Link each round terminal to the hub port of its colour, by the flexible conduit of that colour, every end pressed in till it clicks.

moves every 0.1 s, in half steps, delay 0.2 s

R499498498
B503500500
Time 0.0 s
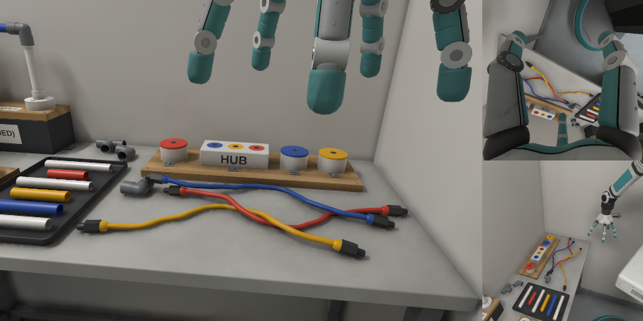C523 R514507315500600500411500546158t500410647i585472647m553573647r447573647l415472647e462370269

B512498500
B523496500
B534495500
B541494500
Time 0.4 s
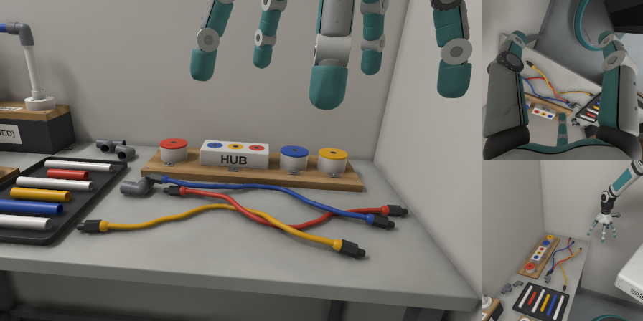C523 R515506317500600500411500546158t500410647i585472647m553573647r447573647l415472647e463370270

R504502503 B545494500
B545494500
B542494499
B536495499
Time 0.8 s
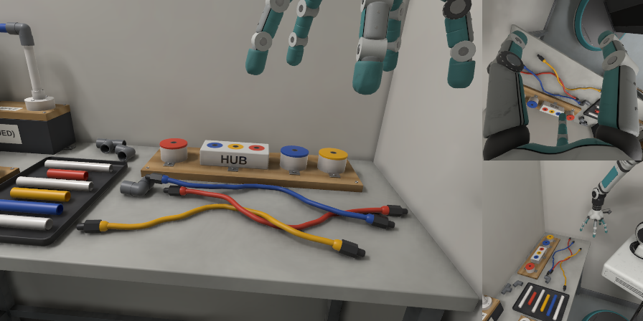C523 R527507332500600500411500546158t500410647i585472647m553573647r447573647l415472647e473370284

B527496500
B516498500
hold
hold
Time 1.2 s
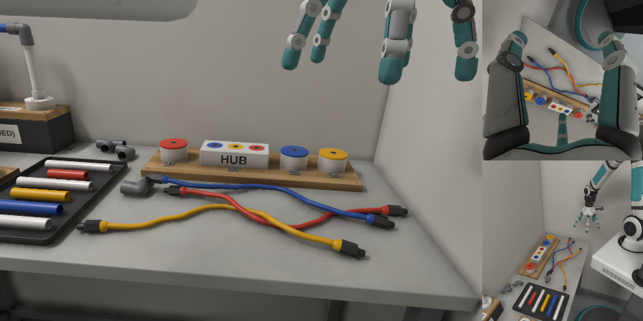C523 R535507344500600500411500546158t500410647i585472647m553573647r447573647l415472647e482370297

hold
hold
hold
hold
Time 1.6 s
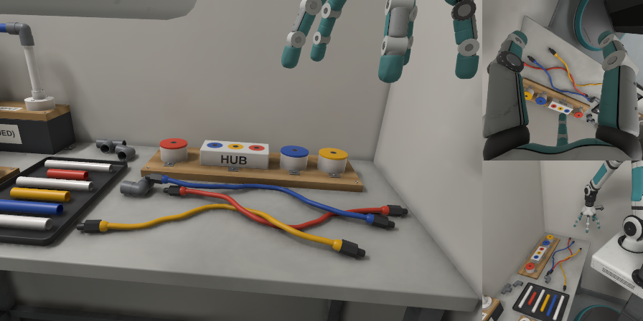C523 R535506343500600500411500546158t500410647i585472647m553573647r447573647l415472647e482370297

hold
hold
R493504503501510502500t500501500i499500500m499499500r501499500l501500500
R486512509501520506500t500504500i496501500m497496500r503496500l504501500
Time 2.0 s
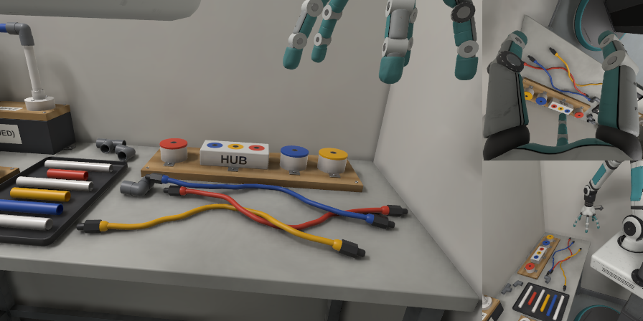C523 R535507344500600500411500546158t500410647i585472647m553573647r447573647l415472647e483370298

R480518514501528511500t500508500i493502500m496494500r504494500l507503500
R477520517499534512500t500510500i491503500m495492500r505492500l509503500
R474522521497536512500t500510500i490503500m494492500r506492500l510503500
R474522521498536514500t500508500i490504500m494492500r506492500l510503500
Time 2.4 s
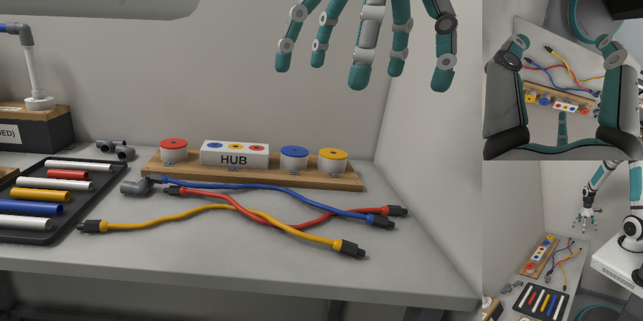C523 R531510347494600500422495563148t500418647i578474647m548566647r452566647l422475647e485371301

R474522519498536514500t500506500i490504500m494492500r506492500l510503500
R475522516497538512500t500505500i490504500m494491500r506491500l510503500
R475522518497536512500t500506500i490503500m494491500r506491500l510503500
R474522519495536513500t500507500i490503500m494491500r506491500l510504500
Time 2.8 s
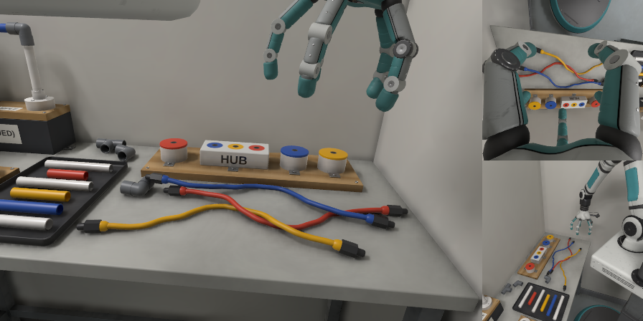C523 R526515351485599500440491580128t500427647i567478647m542557647r458557647l433478647e489374305

R474522519494536512500t500508500i489503500m493491500r507491500l510504500
R475522518494536512500t500508500i489503500m493491500r507491500l511504500
R475522518493536512500t500508500i489503500m493491500r507491500l511503500
R475520518493536514500t500508500i489504500m493491500r507491500l511503500
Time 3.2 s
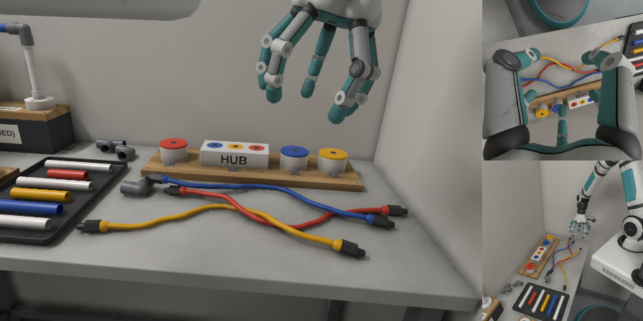C523 R520520356477597501465490593104t500436647i555482647m534547647r466547647l445482647e492377310

R474522519493536512500t500508500i489504500m493491500r507491500l511503500
R475522518491536513500t500509500i489504500m493490500r507490500l511504500
R475522518491534513500t500510500i489504500m493490500r507490500l512504500
R475522518489534514500t500511500i489504500m493490500r507490500l512504500
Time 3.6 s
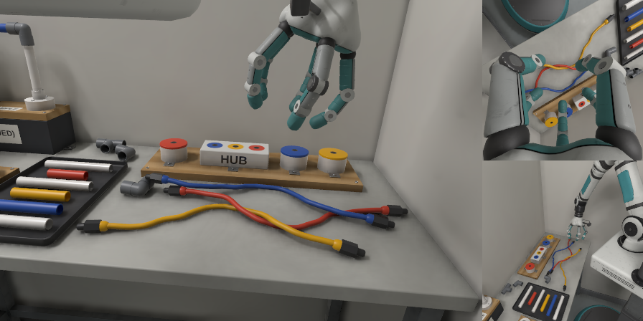C523 R514525360468595503492495600080t500446647i542486647m526536647r474536647l458486647e495381315

R475522518489534514500t500511499i489504499m493490499r507490499l511504499
R475522518488534512500t500511499i494502499m496495499r504495499l506502499
R475522516488534512500t500511500i494502500m496495500r504495500l506502500
R475520518488536512500t500511500i496501500m498497500
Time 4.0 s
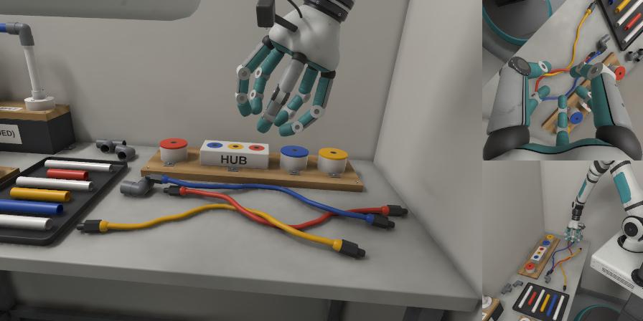C523 R509530365460591504518504598052t500459647i529491647m518524647r482524647l471491647e498386321

R475520518486534513500t500503499i495501498m497496498r503496498l505502498
R474522519486534513500t500514494i478507489m487482489r513482489l521507489
R474522519486534513500t500502500i500500501m500500501r499500500l500499500
R475522518486534513500t500501502i505498503m503504503r497504503l495498503
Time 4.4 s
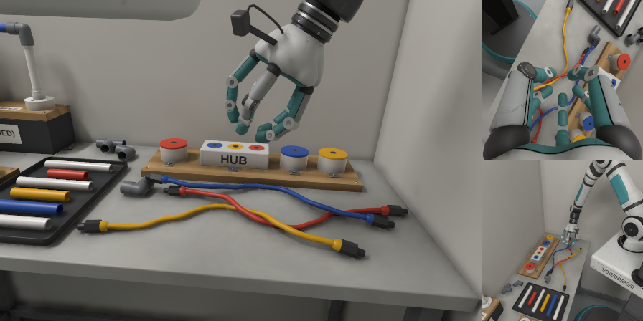C523 R503535369453588506541517590037t500470646i524492646m514520646r486520646l477493646e500390326

R475522518484532514500t500497502i505498503m503504503r497505503l495498503
R475522518484532514500t500500501i505498501m503504501r497504502l495499502
R475522518484532512500
R475522516484532512500i503499501m502503501
